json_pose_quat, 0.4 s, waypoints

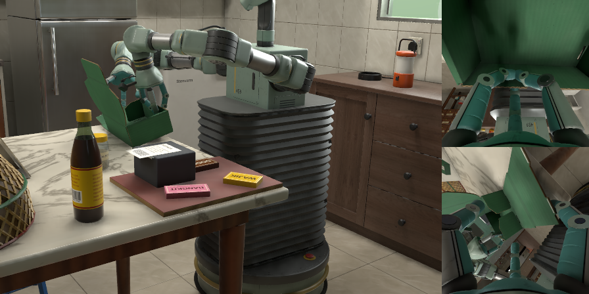R 500 -207 87, 31 69 -65, -92 6 -38, 110, tips 0 -63 147, 55 32 146, -54 31 146. L 477 37 90, -27 0 -96, 50 -86 -14, 0, tips 0 6 145, 6 -3 145, -8 -6 146. Base. Camera 1194 1570 453, -51 -81 -27, -85 53 2
{"right": {"position": [0.500, -0.207, 0.087], "rotation": [0.397, -0.675, 0.609, 0.127], "gripper": 0.110, "thumb": [0.000, -0.063, 0.147], "index": [0.055, 0.032, 0.146], "middle": [-0.054, 0.031, 0.146]}, "left": {"position": [0.477, 0.037, 0.090], "rotation": [0.036, -0.954, -0.266, 0.132], "gripper": 0.000, "thumb": [0.000, 0.006, 0.145], "index": [0.006, -0.003, 0.145], "middle": [-0.008, -0.006, 0.146]}, "base": [0.000, 0.000, 0.000]}

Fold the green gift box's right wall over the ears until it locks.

{"right": {"position": [0.498, -0.203, 0.090], "rotation": [0.384, -0.679, 0.613, 0.122], "middle": [-0.055, 0.031, 0.146]}, "left": {"position": [0.462, 0.037, 0.065], "rotation": [0.011, -0.962, -0.268, 0.043], "gripper": 0.027, "thumb": [0.000, -0.016, 0.130], "index": [-0.021, 0.012, 0.121], "middle": [0.021, 0.012, 0.122]}}
